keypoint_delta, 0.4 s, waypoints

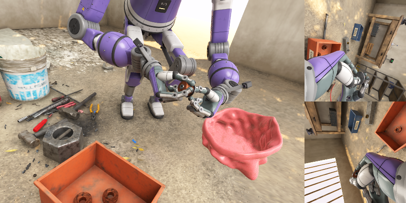R 128 183 385, 82 -32 -47, -16 66 -73, 0, tips 18 34 123, 18 52 122, 6 46 60, -11 43 56. L 151 211 405, -83 -50 -25, 17 -66 73, 6, tips 15 -32 124, 15 -61 125, 6 -44 75, -10 -40 66. Camera 652, 9 52 85, 99 -16 0

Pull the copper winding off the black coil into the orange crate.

R500500500t500531486i504477487m500499503 L499499500502493508498507493t500507500i500492500m500500500r500500500
